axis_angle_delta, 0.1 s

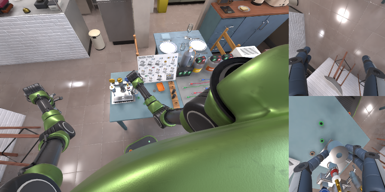R 539 -169 975, -11 25 -96, -41 87 28, 40, tips 0 -28 145, 12 29 146, -12 28 146. L 688 442 1044, 45 16 -88, -89 4 -45, 126, tips 0 75 145, 12 -74 147, -12 -74 147. Base. Head -27 63. Camera 92 -27 1816, 40 -20 -89, -45 -89 0

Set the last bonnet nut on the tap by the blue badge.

right position: 4.3 1.5 4.4; rotation: -0.02 0.04 1.00 1.5; gripper: 2.5; thumb: 0.0 1.6 -0.5; index: 0.0 -1.4 -0.3; middle: 0.0 -1.3 -0.3
left position: 0.0 0.0 0.0
base: 0.0 0.0 0.0
head: -0.2 0.0
